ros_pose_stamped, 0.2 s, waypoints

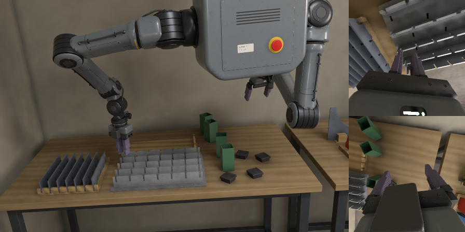R 408 -210 252, 43 4 -90, 15 -99 2, 94. L 303 442 113, 0 0 -100, -63 -78 0, 24. Base. Camera -1050 414 742, 93 -14 -34, -18 -98 -8
right_pose: {position: {x: 0.4076, y: -0.2095, z: 0.2520}, orientation: {x: -0.972, y: -0.074, z: -0.223, w: 0.005}}
right_gripper: {position: 0.0940}
left_pose: {position: {x: 0.3031, y: 0.4418, z: 0.1132}, orientation: {x: 0.943, y: -0.333, z: 0.000, w: 0.002}}
left_gripper: {position: 0.0239}
base: {forward: 0.0000, left: 0.0000, turn_left: 0.000}

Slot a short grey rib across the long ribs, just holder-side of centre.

right_pose: {position: {x: 0.4075, y: -0.2095, z: 0.2519}, orientation: {x: -0.972, y: -0.074, z: -0.223, w: 0.005}}
left_pose: {position: {x: 0.3253, y: 0.4743, z: 0.1167}, orientation: {x: 0.981, y: -0.194, z: 0.000, w: 0.000}}
base: {forward: 0.0000, left: -0.0001, turn_left: 0.000}
